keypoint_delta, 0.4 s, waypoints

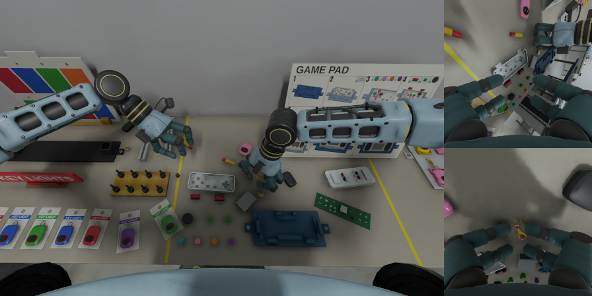R 108 544 245, -12 98 -13, 74 0 -67, 16, tips 19 -16 109, 19 16 109, -19 16 109, -19 -16 109. L -98 431 275, 64 71 -29, 64 -71 -29, 38, tips 19 27 111, 19 -27 111, -19 -27 111, -19 27 111. Base. Head 0 56. Camera 1320, 0 83 56, 100 0 0

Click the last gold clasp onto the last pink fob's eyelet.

R500490500496500503503500496t500500501i500500501m500501500r500499500 L500500500497503502503497499t500500500i500499501m500500500r500500500 E500500
